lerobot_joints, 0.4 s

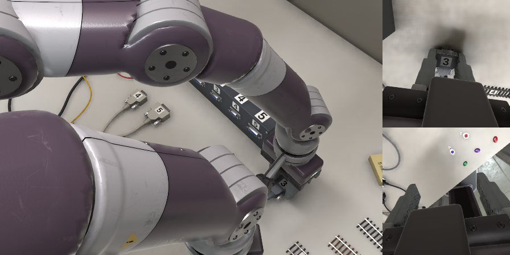R joints -35 30 31 82 0 37 35, 410 55 980, 0 0 -100, 0 -100 0, 94. L joints 8 77 13 55 0 36 26, 557 259 798, 0 0 -100, 56 -83 0, 32. Torso joints 794. Camera 393 -97 1524, 0 57 -82, 100 -7 -5
{"right_j1.pos": -35.0, "right_j2.pos": 30.2, "right_j3.pos": 30.9, "right_j4.pos": 82.2, "right_j5.pos": -0.1, "right_j6.pos": 36.7, "right_j7.pos": 35.0, "right_grip.pos": 100, "left_j1.pos": 7.9, "left_j2.pos": 76.5, "left_j3.pos": 12.9, "left_j4.pos": 54.7, "left_j5.pos": -0.3, "left_j6.pos": 35.7, "left_j7.pos": 26.1, "left_grip.pos": 34, "t1.pos": 794.2}

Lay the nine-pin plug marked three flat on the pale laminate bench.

{"right_j1.pos": -35.0, "right_j2.pos": 30.1, "right_j3.pos": 30.9, "right_j4.pos": 82.3, "right_j5.pos": -0.1, "right_j6.pos": 36.7, "right_j7.pos": 35.0, "right_grip.pos": 100, "left_j1.pos": 8.0, "left_j2.pos": 76.6, "left_j3.pos": 12.9, "left_j4.pos": 54.7, "left_j5.pos": -0.2, "left_j6.pos": 35.8, "left_j7.pos": 26.0, "left_grip.pos": 59, "t1.pos": 794.2}
